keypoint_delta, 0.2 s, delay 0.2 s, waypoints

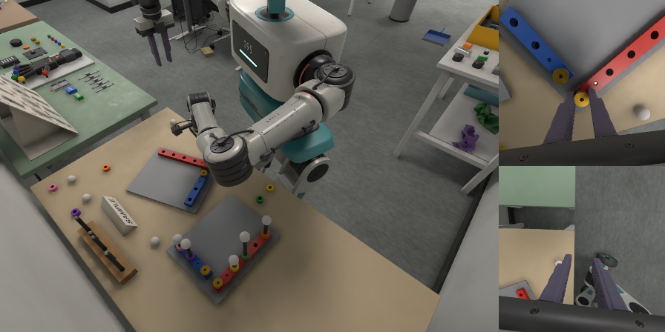R -332 577 1008, 0 100 0, 75 0 66, 35. L -141 760 642, 0 100 0, -60 0 80, 23. Base. Camera 804, 0 77 63, 100 0 0

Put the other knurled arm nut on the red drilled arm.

R500500500 L500500500536499503465499497 B500500500
